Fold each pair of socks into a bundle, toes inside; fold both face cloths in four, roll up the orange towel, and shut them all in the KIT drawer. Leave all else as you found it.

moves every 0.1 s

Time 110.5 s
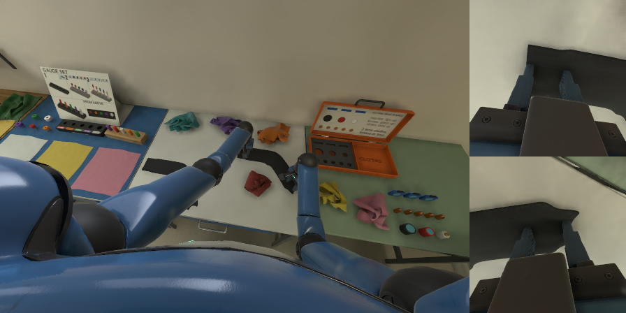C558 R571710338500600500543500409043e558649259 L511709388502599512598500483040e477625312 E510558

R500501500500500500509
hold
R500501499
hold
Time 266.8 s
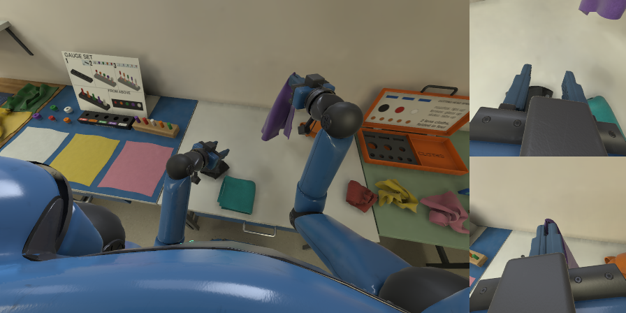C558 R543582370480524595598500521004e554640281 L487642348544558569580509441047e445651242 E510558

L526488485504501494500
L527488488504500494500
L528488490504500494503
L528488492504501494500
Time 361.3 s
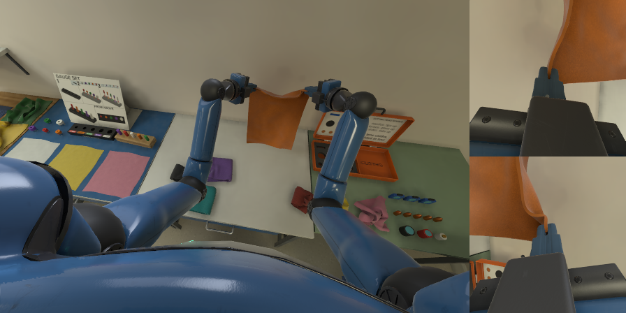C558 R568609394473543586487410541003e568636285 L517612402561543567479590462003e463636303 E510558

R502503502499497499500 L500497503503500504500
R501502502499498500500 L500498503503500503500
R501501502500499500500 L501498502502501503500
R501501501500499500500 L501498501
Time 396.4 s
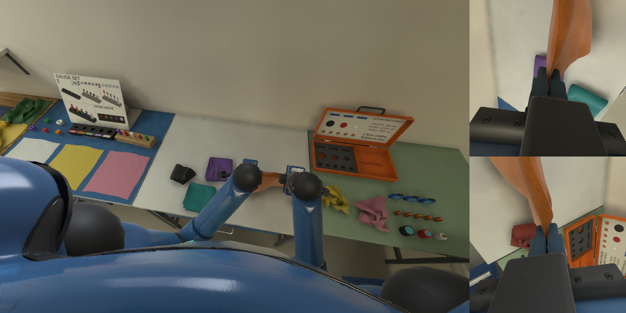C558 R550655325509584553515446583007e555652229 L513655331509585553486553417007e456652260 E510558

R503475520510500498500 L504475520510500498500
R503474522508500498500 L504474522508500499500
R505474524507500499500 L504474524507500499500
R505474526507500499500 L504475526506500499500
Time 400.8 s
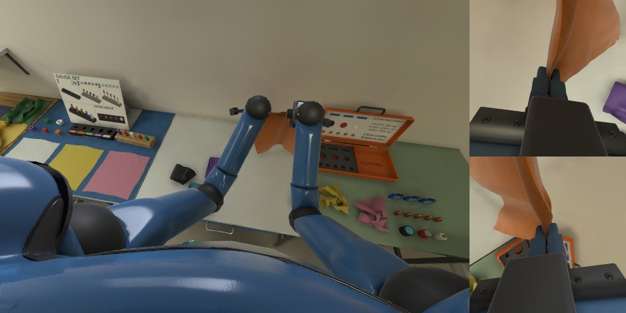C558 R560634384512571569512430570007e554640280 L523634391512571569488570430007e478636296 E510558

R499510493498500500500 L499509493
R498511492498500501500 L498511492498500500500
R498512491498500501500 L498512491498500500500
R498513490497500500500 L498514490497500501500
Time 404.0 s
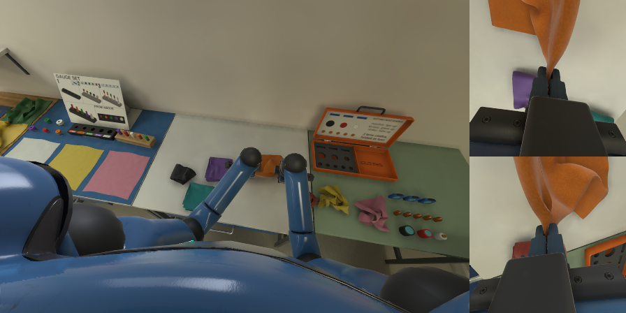C558 R552689338504597524517476596006e554651247 L515689344504597524484524404007e463649271 E510558

R496521478489500502500 L496521479488500502500
R496519479488500502500 L496519479489500502500
R496517480489500502500 L496518479489500502500
R497515482490500502500 L497516482490500502500
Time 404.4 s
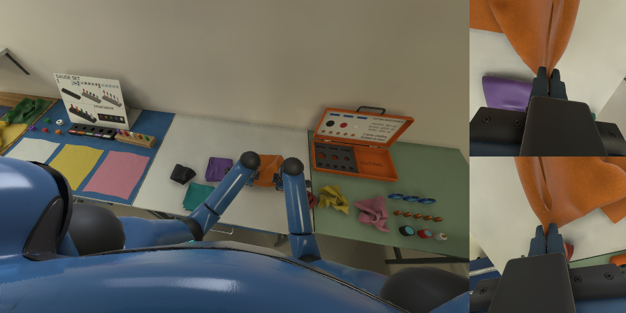C558 R551697329501600508518492598006e554652246 L514697335501600507483507402007e462650270 E510558

R497513484490500502500 L498513485490500501500
R498511487490500502500 L498510487490500501500
R498509489491500501500 L497509488491500502500
R498508490492500501500 L498508490492500502500
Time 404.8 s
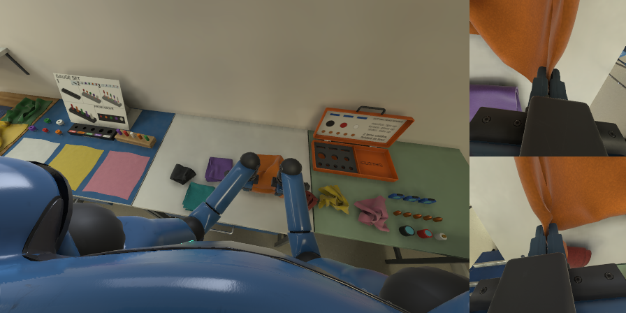C558 R550701324499600495518505598006e554651247 L513702330499600495483495402007e463649271 E510558

R498507490492500502500 L498506491492500501500
R499505492492500502500 L498505492493500501500
R499504493493500501500 L499505492494500501500
R499504494494500501500 L499504494494500501500
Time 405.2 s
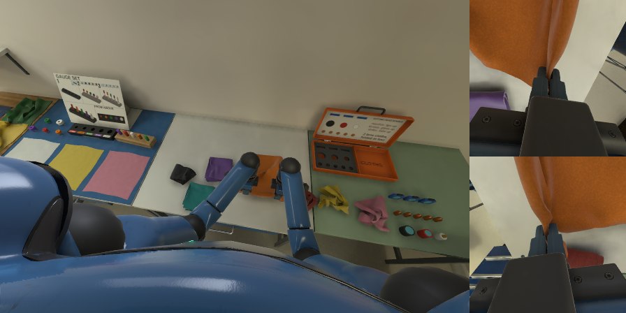C558 R549704320497599484518516597006e554651250 L512704326497599484483484403007e464649273 E510558

R499503494495500501500 L499503495495500501500
R499503495495500501500 L499502495495500501500
R499502496496500500500 L499502496495500501500
R500501497496500500500 L499502497496500501500
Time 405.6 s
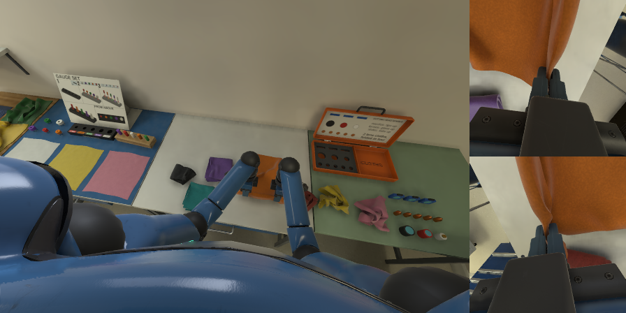C558 R549706318496597476517524596006e554651251 L512706324496597476484475404007e465648275 E510558

R500501498497500501500 L500501497
R500501498498500501500 L500500498498500500500
R500500498498500500500 L500500498498500500500
R499500499498500500500
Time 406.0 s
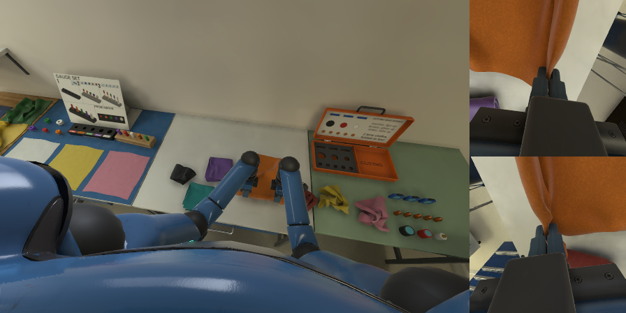C558 R549706317496596473517527595006e554651253 L512706323496596473484473405007e465648276 E510558

R499500499 L500500499499500500500
hold
hold
hold
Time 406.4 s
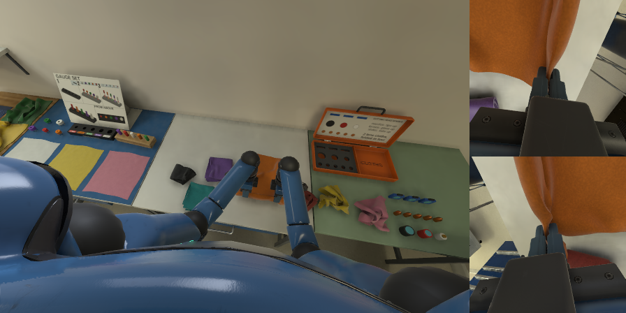C558 R549706317495596473517528595006e554650253 L512706323496596473484472405007e465648276 E510558

hold
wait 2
R500501500498500500500 L500501500499500501500
R500503500497500501500 L500503501497500501500
R500506501495500501500 L500506501494500501500
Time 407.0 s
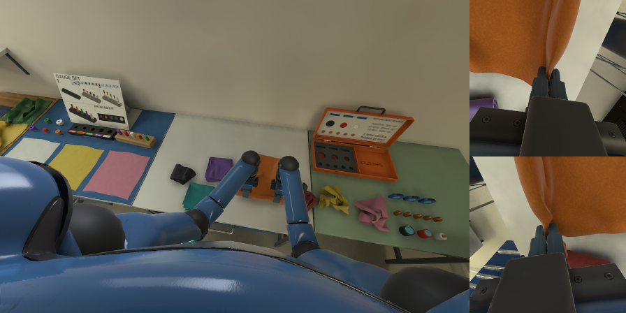C558 R549707317495595471517530594006e554650254 L512707324495595471484470406007e466647277 E510558

R500508501493499501500 L500508501493500501500
R500509501492499502500 L500509500492500501500
R500509500492500502500 L500510499492500501500
R500509499492500501500 L500510499492500501500
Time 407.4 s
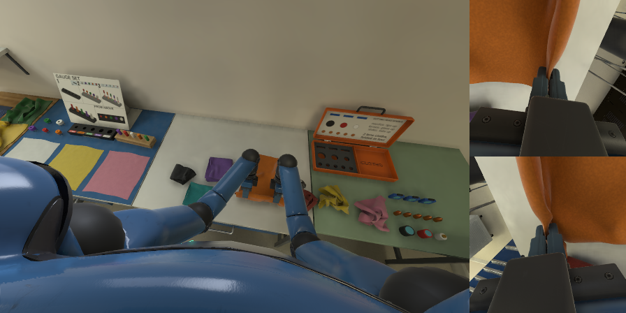C558 R549710317493592461516539591006e554648261 L512710323493592461485460409007e469645283 E510558

R500509498491500501500 L500509499492500502500
R500508499491500501500 L499508499492500502500
R500507500492500502500 L500506500492500501500
R500506501492500502500 L500506501492500501500
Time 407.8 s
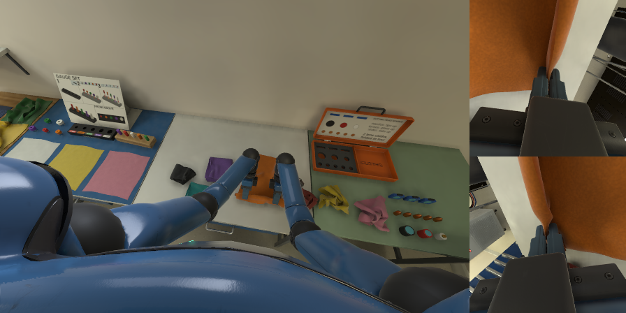C558 R549715317491585448515552584006e554646269 L512715323491585448486448416006e474640291 E510558

R500505501492500501500 L500505502492500501500
R500503501494500501500 L500502502494500501500
R501501501497500501500 L500501501496500501500
hold
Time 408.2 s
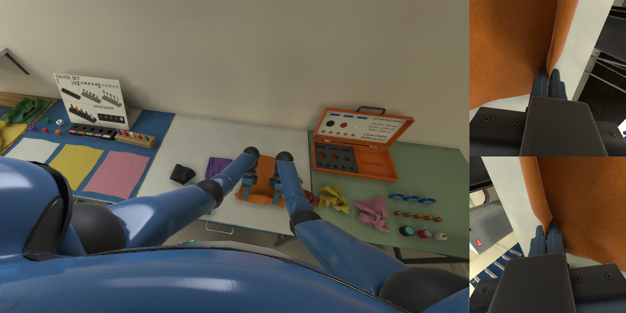C558 R548716317490580441514560579006e554642276 L512716324490580441486440421006e478634298 E510558

hold
hold
hold
R500500502500500500503 L500500502501500500505
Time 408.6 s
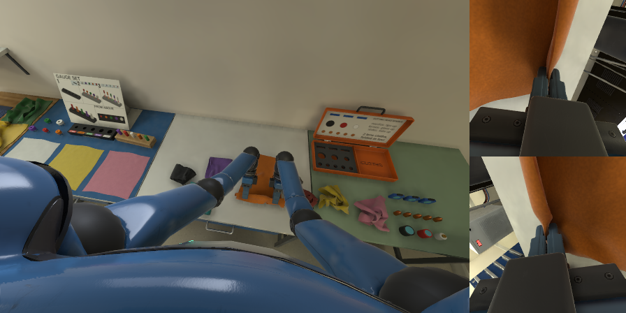C558 R549716317490580441514560579006e555642277 L512716324490580440487440421006e478634299 E510558

R500500504501500499519 L501500504501500500519
R501500506502500499500 L501499506502500500500
R502499508504500499527 L501499508504500499527
R502497510506500499500 L502497510507500499500
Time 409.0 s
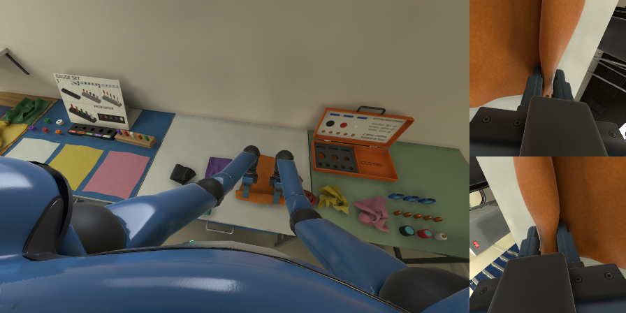C558 R549716320491582444515557581033e554642277 L512716326491582443486443419027e478634299 E510558

R502495510508500499506 L502494511509500499512
R501492509510500499500 L502492509509500498500
R501491507511500498500 L501492507510500498500
R501491505510500498500 L501491505511500498500
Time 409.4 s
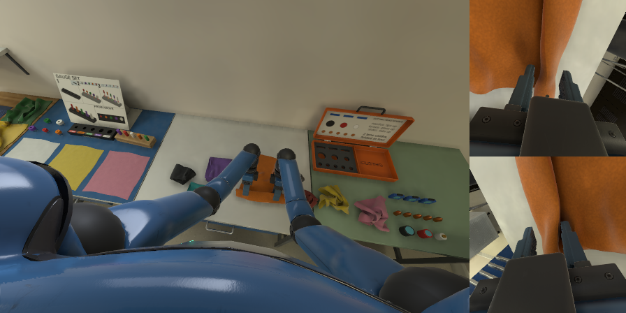C558 R550713324493590456516544588039e554645271 L513713331493589456485455412039e474639292 E510558

R501490504510500498500 L501490503510500498503
R501490504511500498500 L500489503510500498500
R500490504511500498503 L500489504510500498500
R500490504510500499500 L501490505510500498500
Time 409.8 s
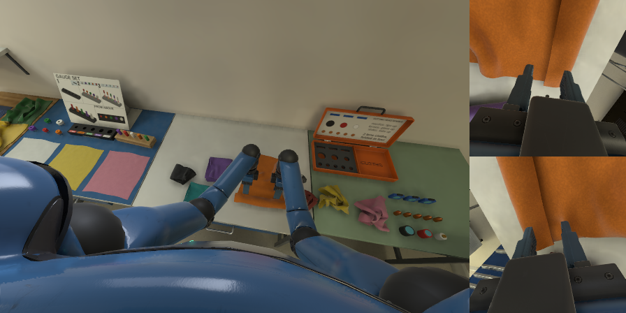C558 R550709326495595470517531594039e554648263 L513709332495595469484469406042e470644284 E510558

R501490505509500500500 L501491505509500497500
R503490505509500501500 L499490505508500496500
R505490505509500502500 L498490507508500495500
R508490505508500503500 L496490508508500494500
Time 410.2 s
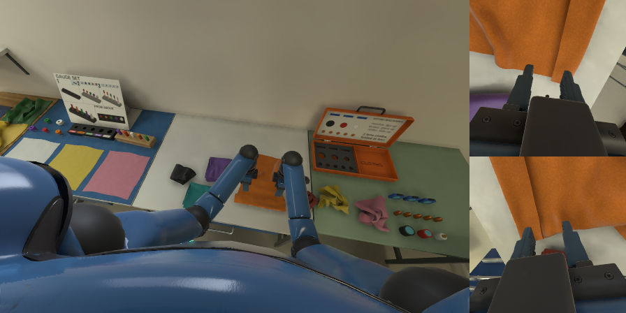C558 R551704328494599486517515597042e554650257 L513704335501599484483485403042e466647279 E510558

R510489505508500503500 L494490508507500495500
R512490505509500502500 L493490509507500495500
R514490506509500502500 L492490510507500495500
R516490505509500502500 L490490510507500495500
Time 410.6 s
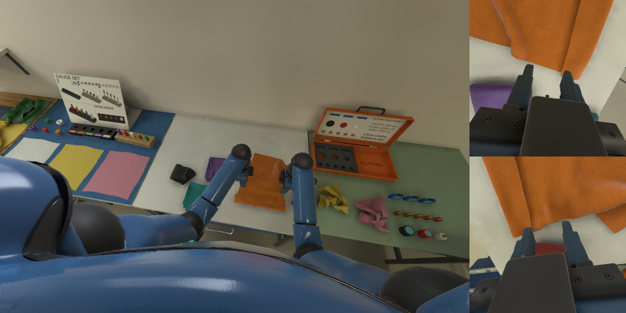C558 R556700330490600497516504599042e556651252 L510700339509599494482496402042e461649275 E510558

R518490505509500502500 L488490511508500495500
R520489506509500502500 L487490512508500495500
R520489506508500502500 L487489513507500495500
R520491506508500502500 L486490512507500495500
